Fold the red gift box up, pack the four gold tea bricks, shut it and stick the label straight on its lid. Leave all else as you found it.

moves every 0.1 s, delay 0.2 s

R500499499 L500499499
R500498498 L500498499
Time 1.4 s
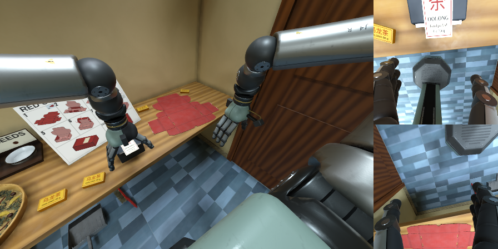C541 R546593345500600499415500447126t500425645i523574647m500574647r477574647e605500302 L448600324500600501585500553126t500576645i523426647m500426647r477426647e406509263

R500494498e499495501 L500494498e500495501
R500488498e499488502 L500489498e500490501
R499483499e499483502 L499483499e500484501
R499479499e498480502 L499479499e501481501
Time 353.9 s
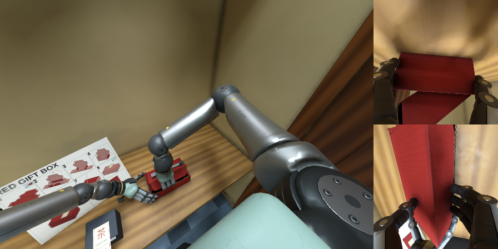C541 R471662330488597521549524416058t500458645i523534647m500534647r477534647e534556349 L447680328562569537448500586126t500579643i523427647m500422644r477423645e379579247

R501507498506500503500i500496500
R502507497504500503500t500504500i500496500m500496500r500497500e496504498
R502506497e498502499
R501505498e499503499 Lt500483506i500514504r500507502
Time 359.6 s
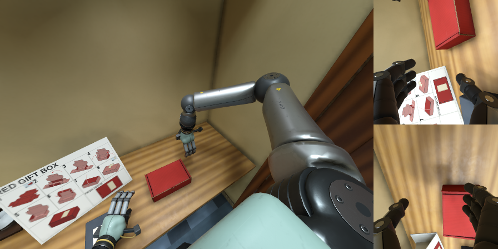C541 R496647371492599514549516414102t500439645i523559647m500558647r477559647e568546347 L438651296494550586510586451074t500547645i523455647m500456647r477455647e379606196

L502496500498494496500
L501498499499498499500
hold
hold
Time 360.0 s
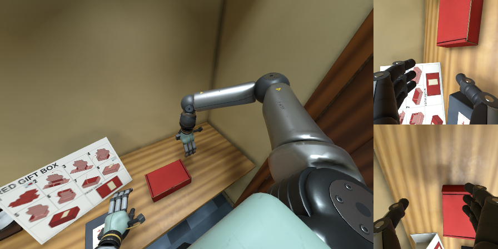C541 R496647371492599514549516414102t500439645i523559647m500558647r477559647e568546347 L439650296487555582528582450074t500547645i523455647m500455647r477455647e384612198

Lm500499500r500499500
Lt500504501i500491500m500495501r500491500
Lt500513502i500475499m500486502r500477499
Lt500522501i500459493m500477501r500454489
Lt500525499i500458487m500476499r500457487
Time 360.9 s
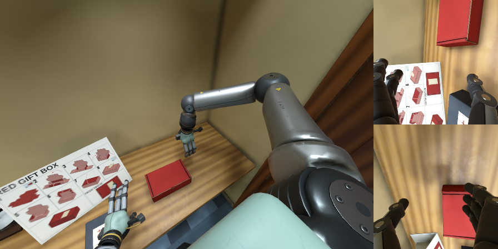C541 R496647371492599514549516414102t500439645i523559647m500558647r477559647e568546347 L439650296487555582528582450126t500574646i523406636m500427647r477402634e384613199

L500500497t500498499m500502499
L497500489502500500500t500495500m500505500
L494501478503500501500t500492500m500508500
L490503464504500502500t500490500m500509500
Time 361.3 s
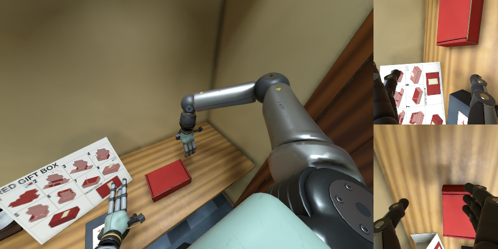C541 R496647371492599514549516414102t500439645i523559647m500558647r477559647e568546347 L439650296487555582528582450126t500575645i523398629m500427647r477401632e384613198

L487504454505500503500t500490499m500510499
L486505451506500503500t500492499m500510499
L486507451505500503500t500493500m500511500e494474455
L485510451504500502500t500494500m500511500
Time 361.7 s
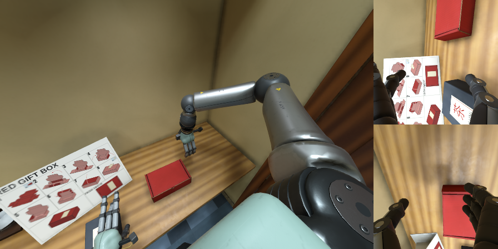C541 R496647371492599514549516414102t500439645i523559647m500558647r477559647e568546347 L435651282485550585526585454108t500564646i523398630m500438647r477401632e382608184

L485512451504501502500t500493499m500511500
L486513452504501502500t500493499m500512500
L487514455t500492499m500512500
L489512463502500501500t500492500m500512500
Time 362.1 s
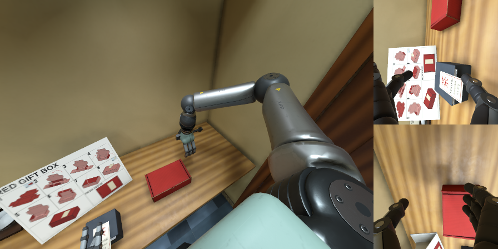C541 R496647371492599514549516414102t500439645i523559647m500558647r477559647e568546348 L428655261484544588522589460088t500557645i523398630m500451646r477401632e380596167

L492508474t500491500m500512500e502491488
L497504486t500491500m500512500e502496492
Re499497500 Lt500491500m500512500
Lt500491500m500505500
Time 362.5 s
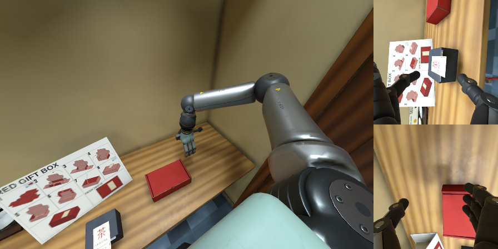C541 R496647371492599514549516414102t500439645i523559647m500558647r477559647e568546348 L423660245484541590520591463063t500547645i523398630m500467646r477401632e380588159

Lt500490500m500505500
Lt500489500m500503500
Lt500488500
Lt500489500
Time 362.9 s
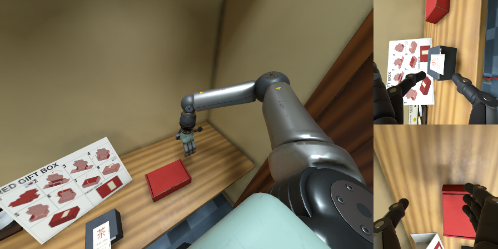C541 R496647371492599514549516414102t500439645i523559647m500558647r477559647e568545348 L423660244484541590520591463044t500537645i523398630m500475647r477401632e380588159

Lt500493499i500501500m500513497r500498498
Lt500499500i500500499m500500501r500497497
L500501500501500501500t500498500i500499499m500498500
L500506503504500502500t500498500i500496496m500494501e506510500
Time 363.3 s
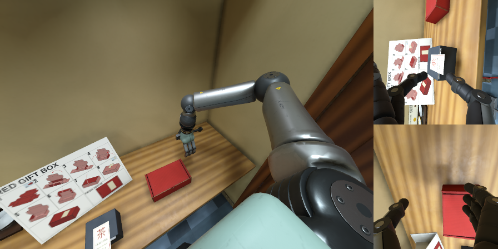C541 R496647371492599514549516414102t500439645i523559647m500558647r477559647e568545348 L423660244483541590520591463030t500527645i523399630m500479646r477401632e380588159

L499512508507499504500i500496496e512520499
L498520513511499506500e519531500
L497524516513499507500i500496496e524537502
L497522519512500507500i500496496e524533503
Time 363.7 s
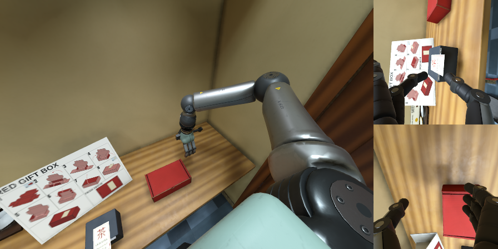C541 R496647371492599514549516414102t500439645i523559647m500558647r477559647e568545348 L423664247481533593517594470030t500525645i523401632m500477646r477401633e385597159

L497517521509500506500e520526503
L496509519506499503500e514517502
L496503516503499501500i500496496e508509500
L498500510501500501500e503503500
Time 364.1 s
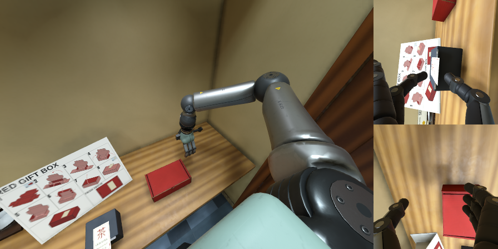C541 R496647371492599514549516414102t500439645i523559647m500558647r477559647e568545348 L421672256479515596508599486030t500525645i523402633m500477646r477401633e394608161

hold
Li500496496
hold
Lt500499500m500502500
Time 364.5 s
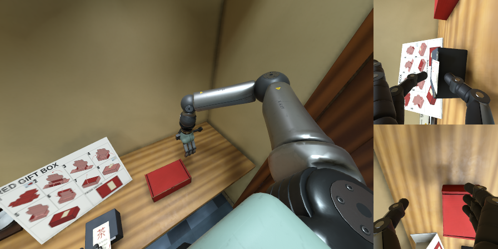C541 R496647371492599514549516414102t500439645i523559647m500558647r477559647e568545348 L420672260478513597507599488030t500525645i523402633m500477646r477401633e395609160

Lt500496500m500505500
hold
Lt500496500m500505500
Lt500496500m500505500
Lt500496500m500505500
Lt500496500m500505500
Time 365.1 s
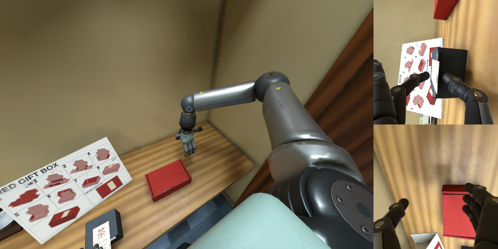C541 R496647371492599514549516414102t500439645i523559647m500558647r477559647e568545348 L420672259478514597507599488021t500521645i523402633m500482646r477401633e395609160

Lt500496500m500505500
Lt500496500m500505500
Lt500496500m500505500
Lt500496500m500505500
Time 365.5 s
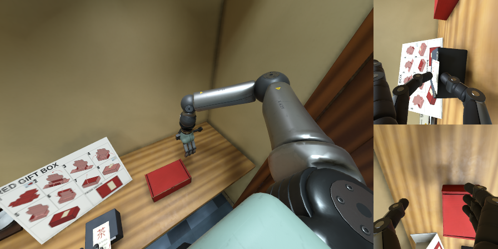C541 R496647371492599514549516414102t500439645i523559647m500558647r477559647e568545348 L420672259478514597507599488011t500517645i523402633m500488647r477401633e395609160

Lt500496500m500505500
Lt500496500m500504500
Lt500496500m500503500
Lt500496500
